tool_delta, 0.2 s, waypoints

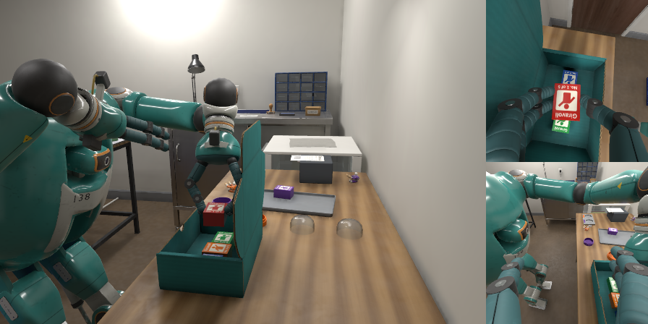R -225 119 648, 10 46 88, 99 -2 -10, 126, tips 0 -75 146, 12 74 147, -12 74 147. L -58 244 622, -4 88 -48, -100 -1 8, 35, tips 0 26 145, 12 -26 147, -12 -26 147. Base. Camera 363, 0 24 97, 100 2 0

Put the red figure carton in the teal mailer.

R500499500500500500500 L520502513495500510485t500492498i500507499m500507499 B500500500
